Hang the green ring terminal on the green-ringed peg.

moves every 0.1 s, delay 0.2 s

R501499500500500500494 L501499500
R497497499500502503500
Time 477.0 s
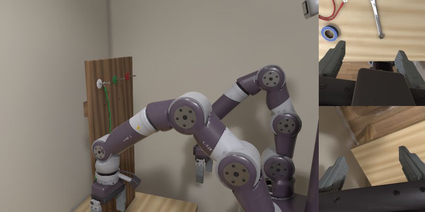C514 R545629488500600501450500413094e594526469 L463630422501600500549500587094e518539399

R491492497501506507494
R483486495501512512500
R475480494500516517494
R467473492497520522500
R461467490495524527495
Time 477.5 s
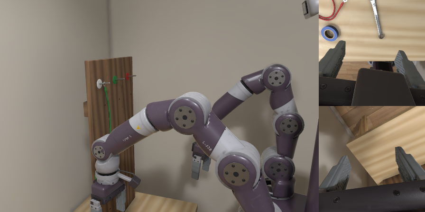C514 R539625487486599502440494420076e597526468 L463630422501600500549500587094e518539399

R458462489492526528500e520496494
R457460488488526528494e514496496
R458458487485525528500
R459457487482523527494
R461455487480522526500
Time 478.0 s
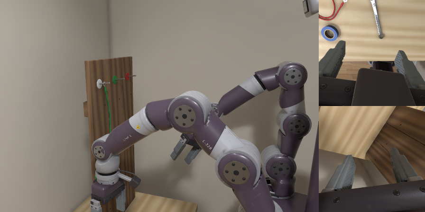C514 R517606481443582506424450458065e607524464 L463630422501600500549500587094e518538399

R462454487479521525494
R467458487479518522500
R475466488482513517500
R480471490484510515500
R480470490484510516494
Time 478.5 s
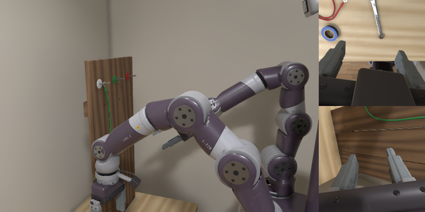C514 R497584475416553508447416510053e608524464 L463630422501600500549500587094e518538399

R476463489479512519500
R471456488473513522494
R469453487470513523500
R471453487469513523495
R473454488469511524500
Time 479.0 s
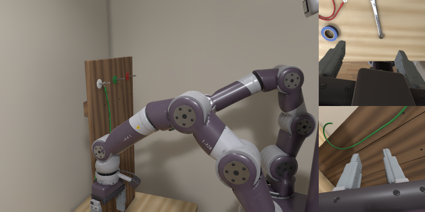C514 R483565470404527512484417554041e604527465 L463630422501600500549500587094e518538399

R475457490470510524500
R480462491473508521500
R484470493478506518500
R489477495483504514500
R493484497488502510500
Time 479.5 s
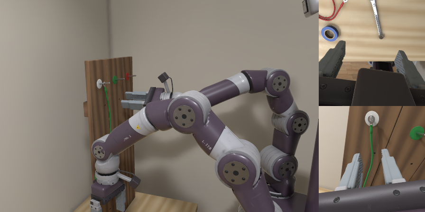C514 R469542465403497524523460589036e592529462 L463630422501600500549500587094e518538399

R498492498494501505500
hold
hold
hold
hold
hold
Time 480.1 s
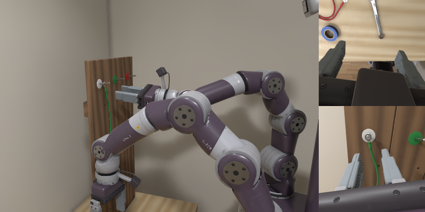C514 R466537464405490528530477593036e588530461 L463630422501600500549500587094e518538399

R502498500
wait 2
R501499501500500500496
R494499502
R486498503501500500494
R481499504
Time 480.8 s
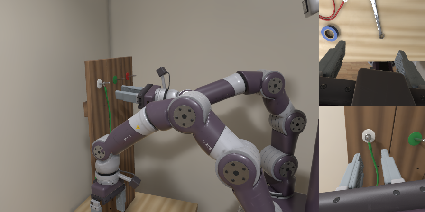C514 R466537464405490528530476593032e588530461 L463630422501600500549500587094e518538399

R479499505500501500496
R481499506
R485498505
R492498503
R497499502
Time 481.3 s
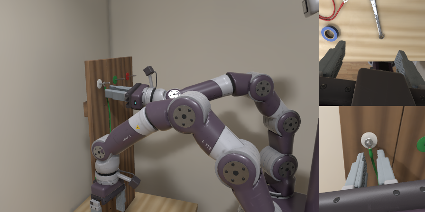C514 R455537466405491529530476592022e578533460 L463630422501600500549500587094e518538399

R500499501
R501499500
hold
R501499500500500501478
hold
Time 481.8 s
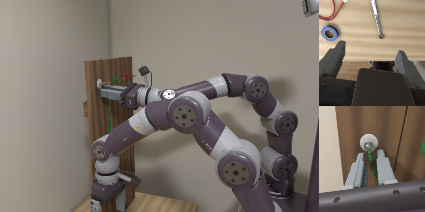C514 R452537467405490529530476592022e575534460 L463630422501600500549500587094e518538399

hold
hold
hold
hold
hold
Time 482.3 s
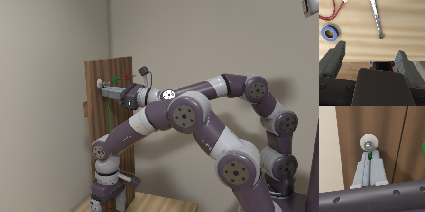C514 R452537467405490529531476592006e575534460 L463630422501600500549500587094e518538399

hold
hold
R503499500
R504498500
R506497499
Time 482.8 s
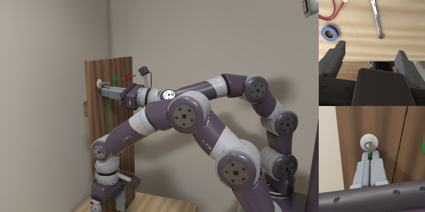C514 R452537467405490529531476592006e575534460 L463630422501600500549500587094e518538399

R510497497
R514497496
R517496495
R517496496
R515497502
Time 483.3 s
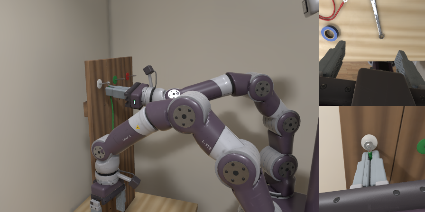C514 R457536466405490529531476592006e579533460 L463630422501600500549500587094e518538399

R513498509
R513498518
R514498526
R515498532e514493508 Le500501500
R513499534e512492508
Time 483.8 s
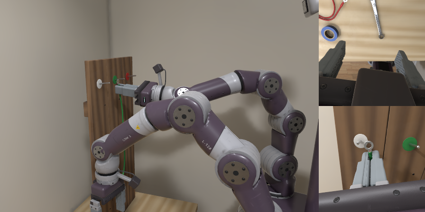C514 R464535470405490529530476592006e586531462 L463630422501600500549500587094e518538399

R509500534e506493507 Le500501500
R505500531500500500500e503497506
R501501525e499501505
R499500517e497502504
R499499509e497501502
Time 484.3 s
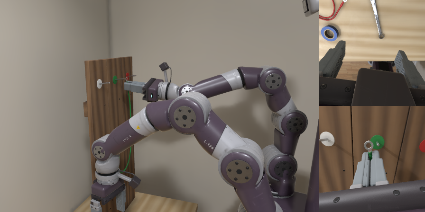C514 R468535488405490528530476592006e591528466 L463630422501600500549500587094e518539399

Re499500501
hold
hold
hold
hold
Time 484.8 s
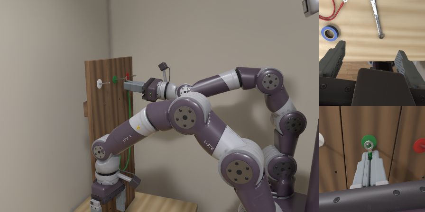C514 R467535491405490528530476592006e590528466 L463630422501600500549500587094e518539399

R499500500
R496500500
R494500501
R493500502
R493501503
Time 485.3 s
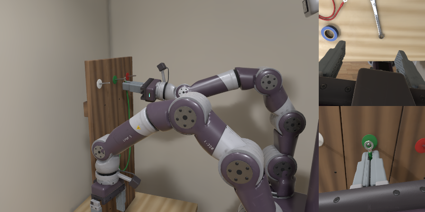C514 R466536491405490528530476592006e589529467 L463630422501600500549500587094e518539399

R493501503
R493500502
R494500502
R497499501
R500500500
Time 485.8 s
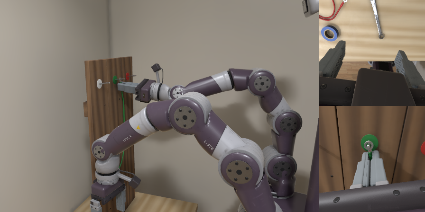C514 R461536493405490528530476592006e584530467 L463630422501600500549500587094e518539399

hold
hold
hold
hold
R501499500500500500519
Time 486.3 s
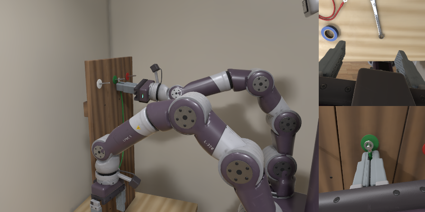C514 R460537493405490528530476592006e583530468 L463630422501600500549500587094e518539399

hold
hold
hold
R502499500500500500507
R506499499
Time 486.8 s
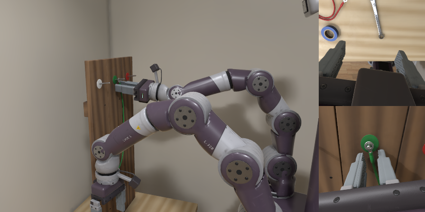C514 R460537493405490528530476592025e583530468 L463630422501600500549500587094e518539399

R512499497500500500530
R522499493
R533498489500500500529
R538498488e534490495 Le500501500
R539499488500500500504e534489496 Le500502500
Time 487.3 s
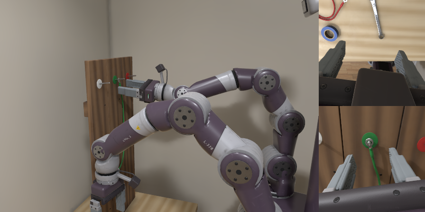C514 R467537491405490528530476592076e588529467 L463630422501600500549500587094e518539399

R532499490
R523499493
R513500496
hold
hold
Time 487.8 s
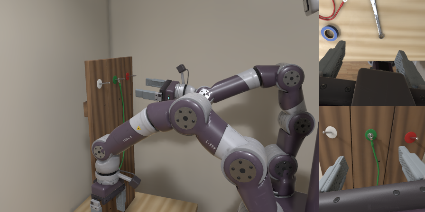C514 R483536486405490528530476592094e605525465 L463630422501600500549500587094e518539399

R501499500
R502499500
hold
hold
hold
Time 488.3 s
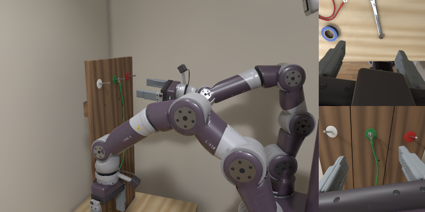C514 R484537485405490528530476592094e606525465 L463630422501600500549500587094e518539399

hold
hold
hold
hold
hold
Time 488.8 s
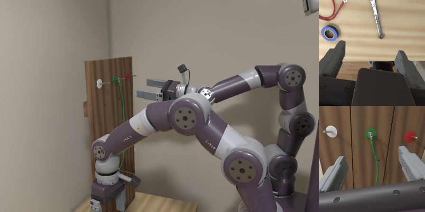C514 R484537485405490528530476592094e606525465 L463630422501600500549500587094e518539399

hold
hold
hold
hold
hold
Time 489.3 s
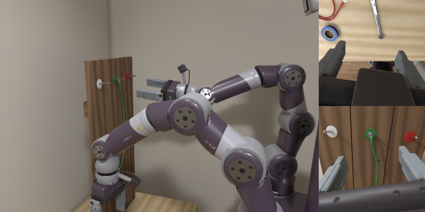C514 R484537485405490528530476592094e606525465 L463630422501600500549500587094e518539399

done
